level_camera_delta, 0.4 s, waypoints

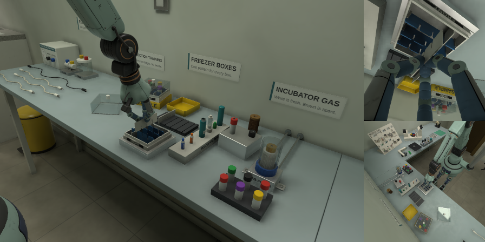R -108 366 698, 20 95 24, -79 0 62, 0, tips 0 -7 146, 5 4 145, -4 4 145. Base. Camera 469, 2 47 88, 100 -4 0

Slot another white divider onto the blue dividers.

R500502499500500502545t500531476i466479463m534478461 B500500500
